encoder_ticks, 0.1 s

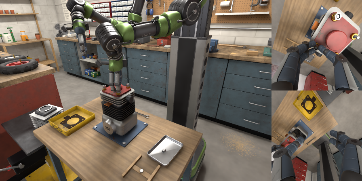R joints 23 15 107 41 -106 121, 535 -334 385, 0 0 -100, -59 -81 0, 70, tips 0 -45 145, 12 43 147, -12 43 146. L joints -23 40 45 33 -109 53, 585 -56 258, 2 -4 -100, -89 -45 0, 6, tips 0 13 146, 12 -11 147, -12 -10 147. Torso joints 830. Base. Camera 1027 395 549, -71 -56 -44, -61 79 -4
2304,2217,3268,2509,844,3424,70,0,-45,145,12,43,147,-12,43,146,1789,2504,2560,2422,811,2649,6,0,13,146,12,-11,147,-12,-10,147,830,0,0,2048

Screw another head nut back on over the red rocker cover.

2304,2217,3269,2509,843,3424,70,0,-45,145,12,43,147,-12,43,146,1798,2428,2693,2495,931,2921,19,0,19,146,12,-17,147,-12,-18,147,830,0,0,2048
